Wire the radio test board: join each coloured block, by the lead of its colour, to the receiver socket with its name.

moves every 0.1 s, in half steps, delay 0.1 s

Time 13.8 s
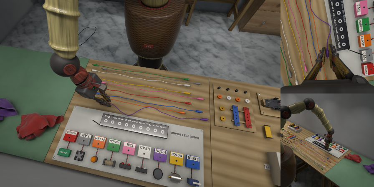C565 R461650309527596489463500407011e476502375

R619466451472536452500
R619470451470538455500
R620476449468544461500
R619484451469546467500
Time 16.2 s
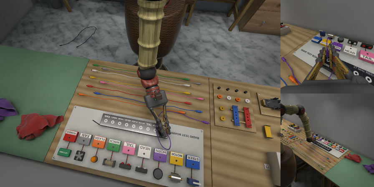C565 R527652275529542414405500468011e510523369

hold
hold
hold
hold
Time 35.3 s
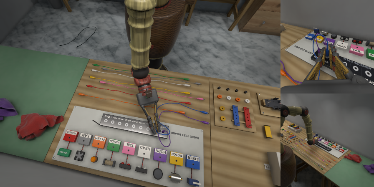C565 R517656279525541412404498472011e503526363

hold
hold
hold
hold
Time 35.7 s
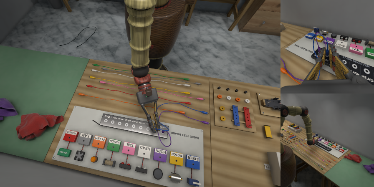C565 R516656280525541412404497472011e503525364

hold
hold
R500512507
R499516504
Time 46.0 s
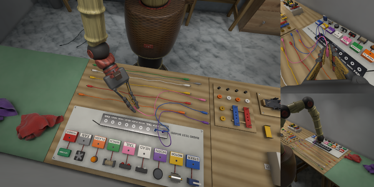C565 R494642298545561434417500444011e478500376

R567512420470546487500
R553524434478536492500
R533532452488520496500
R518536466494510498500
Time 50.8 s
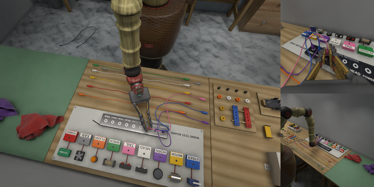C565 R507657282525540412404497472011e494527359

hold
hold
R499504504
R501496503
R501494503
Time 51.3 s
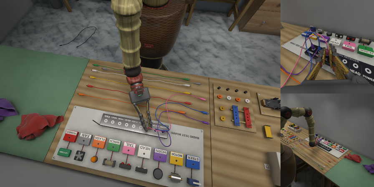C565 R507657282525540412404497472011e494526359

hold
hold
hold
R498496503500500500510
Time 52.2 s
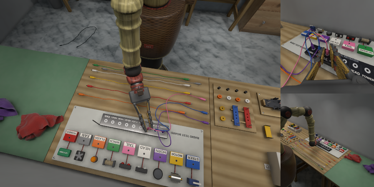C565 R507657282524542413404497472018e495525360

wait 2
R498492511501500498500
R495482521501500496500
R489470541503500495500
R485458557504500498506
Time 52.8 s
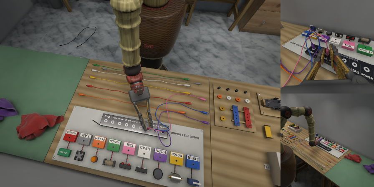C565 R507656283525543413404499472018e494523361

R479442573509500501500
R476432581514498505500
R465428583522490508500
R456438581528478509500
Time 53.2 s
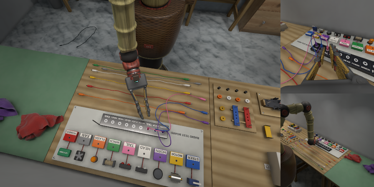C565 R503646296525548416404500472020e491510370

R443454572533468513500
R436472565536460515500
R429484558535454519500
R425492555533452523500
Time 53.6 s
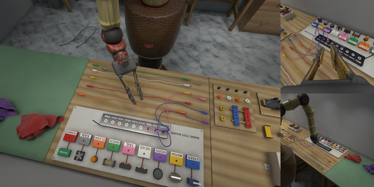C565 R493637311535565433411500454024e484491384

R424494554530452523500
R417500560530452528500
R406504566529452532500
R396514569528456534500
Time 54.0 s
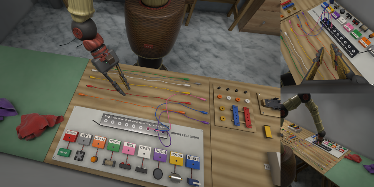C565 R478636322541583461431500428024e477485388

R391520570523462533500
R392528571520468531500
R391528570517470531500
R392530571516472533500
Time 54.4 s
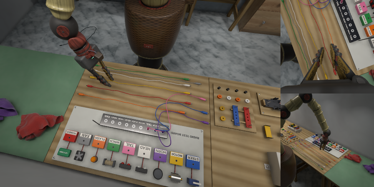C565 R457640335529594484452500412024e471485390

R393530570513472534500
R400534567511474530500
R406536562509478526500
R418536552505482521500
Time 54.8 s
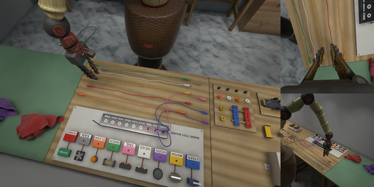C565 R436647349511599496470500405024e465488391

R433536544504486515500
R453530533503490509500
R471520521503494507500
R485508511
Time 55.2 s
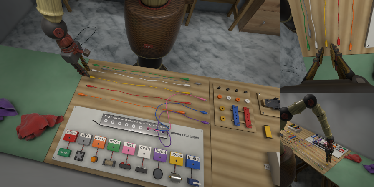C565 R422654358502600499479500402024e458493393

R497502505
hold
hold
hold
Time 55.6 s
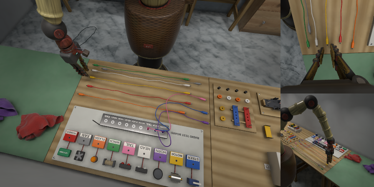C565 R420656359501600500480500402024e457494393

hold
R504496501
hold
hold
hold
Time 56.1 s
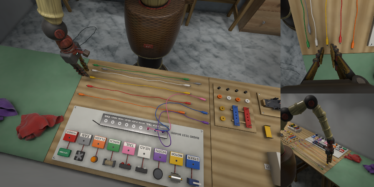C565 R420656359500600500480500402024e457494393

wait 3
R516510499499500502496
R531526494
R546542493500498500500
R545548492
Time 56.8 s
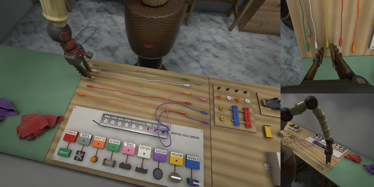C565 R424659358500600500480500402024e457495391

R534544497
R514532500
R503514499
hold
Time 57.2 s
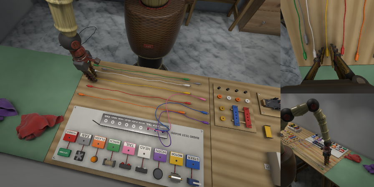C565 R429668357500600500481500402020e457501386

hold
R503502502500500500490
R503502502500500500490
R503502502500500500490
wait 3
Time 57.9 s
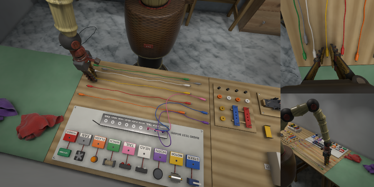C565 R429667357500600500481500402020e457501386

R503502502500500500482
hold
hold
hold
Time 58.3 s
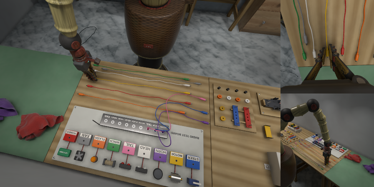C565 R429668357500600500481500402011e457501386

hold
hold
R506486502
R508470498
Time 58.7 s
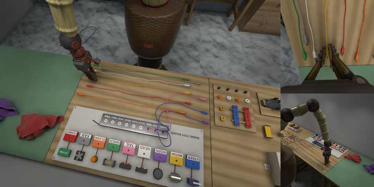C565 R429668357500600500481500402011e457501386

R516448487499504494500
R530436474499508487500
R549434454494516477500
R566440436491522467500
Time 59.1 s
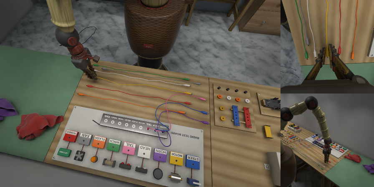C565 R432660355503600499479500402011e460496388

R582452420485528458500
R591460410481532453500
R594466407476536450500
R594464407474536450500
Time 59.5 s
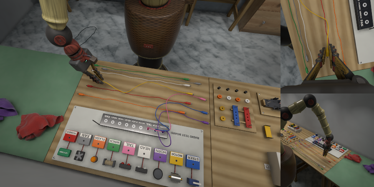C565 R447650340527596489462500408011e463493387

R594466407470538452500
R595470405468540458500
R595476405467544463500
R595482405468546468500
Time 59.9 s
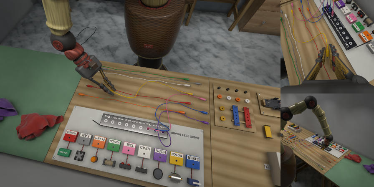C565 R465644321549580464440500420011e464497384

R593488404468550473500
R591492403470552477500
R588498408469552481500
R581502415471550485500
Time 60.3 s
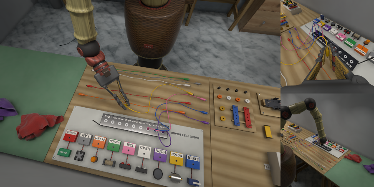C565 R484642301545560434417500444011e472502377

R566514426475540490500
R550524438482530495500
R530534453488518496500
R517536468
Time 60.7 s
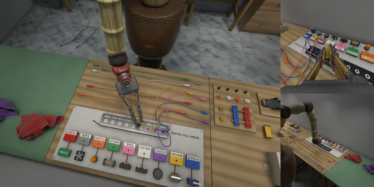C565 R497645286528545415405500468011e486512367

R505530482
R502518489
R502506497
R502500501
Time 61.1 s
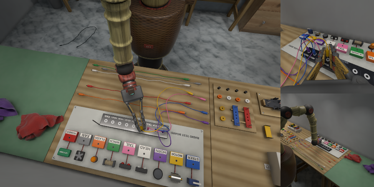C565 R500652280526542413404500472011e489520362

hold
hold
hold
hold
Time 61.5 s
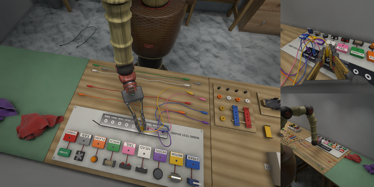C565 R500652280526542413404500472011e489520361

hold
R499496502
R498496503
Re494500474
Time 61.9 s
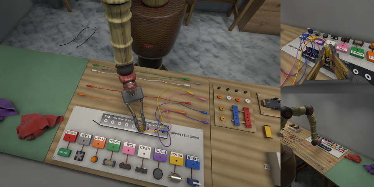C565 R500652280526542413404500472011e489520361

hold
hold
R500496500
hold
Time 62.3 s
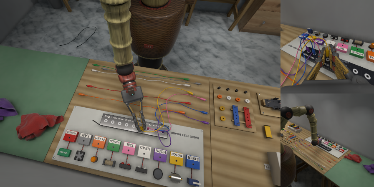C565 R500652280526542413404500472011e488520361

hold
hold
hold
hold
R499506502
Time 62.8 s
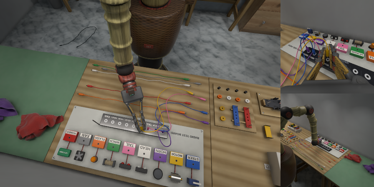C565 R500652280526542413404500472011e488520361

R499514502
R498518503
R498514503
R499510504
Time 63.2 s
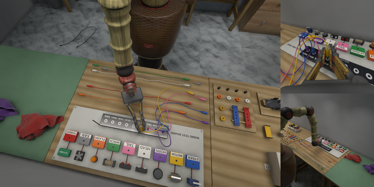C565 R499655280526542413404500472011e488523360

R499508504
R499506509
R498504513501500503500
R497504518
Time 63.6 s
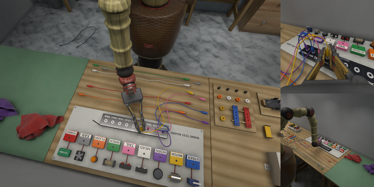C565 R499656280526541413404500472011e487525359

R497504522502500504500
R496506524
R497506522503502502500
hold
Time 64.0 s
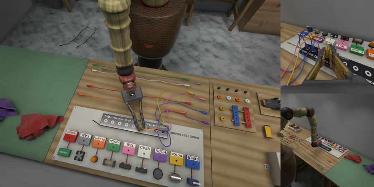C565 R499656282525541412404498472011e487525360

R498504513503500502500
hold
R499504509
hold
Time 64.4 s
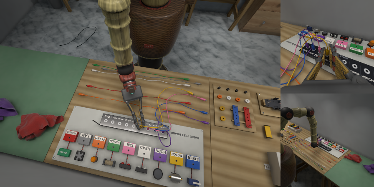C565 R499656284525541412404497472011e487524360

hold
hold
Re499500484
hold
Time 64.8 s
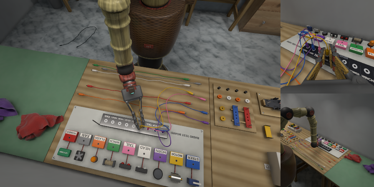C565 R499656284525541412404497472011e487524360

R501510506
R501516503
R499520504
R498520506
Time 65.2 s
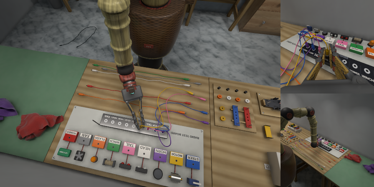C565 R499657284524541412404497472011e486525359

R499516504
hold
hold
R500516507
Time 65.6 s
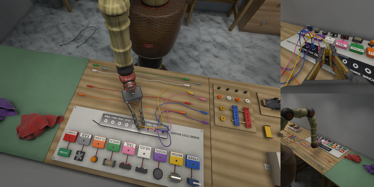C565 R499657283525540412404497472011e486526359

hold
R499516504
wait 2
R499506504
R501496503
